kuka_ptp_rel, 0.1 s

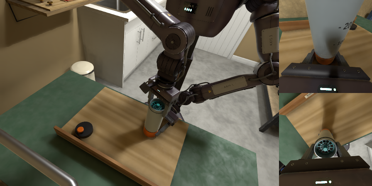R joints 96 17 -111 91 -71 5 15, 475 -47 191, 0 0 -100, -53 -85 0, 72. L joints 39 26 -108 85 35 -27 -123, 469 -43 35, 73 -49 -47, -56 -83 0, 67. Torso joints 826. Base. Camera 879 -43 644, -70 -14 -70, -30 95 10

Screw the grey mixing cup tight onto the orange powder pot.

R: PTP_REL {A1 -1.08, A2 0.38, A3 1.84, A4 -0.36, A5 -1.59, A6 -0.86, A7 10.96}
R: GRIP(61.5)
L: PTP_REL {A1 0.15, A2 0.22, A3 0.04, A4 0.48, A5 -0.06, A6 -0.21, A7 -0.10}
L: GRIP(56.8)
SET_torso({t1 -2.0})
